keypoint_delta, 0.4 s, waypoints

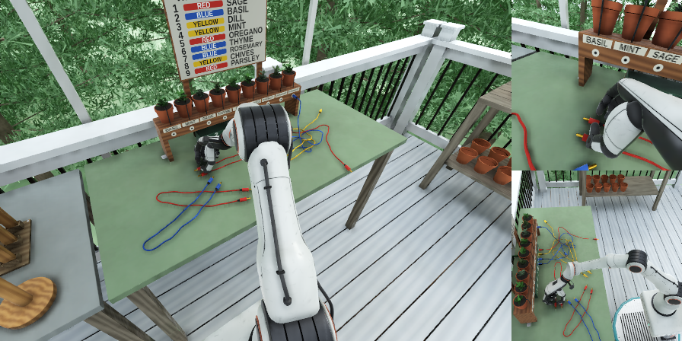R -239 713 758, -37 90 -23, -53 0 85, 9, tips 24 44 155, 25 89 156, 9 61 105, -14 57 94, -30 55 84. Base. Head -33 44. Camera 721, 0 69 72, 100 0 0

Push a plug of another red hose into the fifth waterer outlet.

R495504511494500504495499515i500500500m500500500r500500500l500500500 B500500500
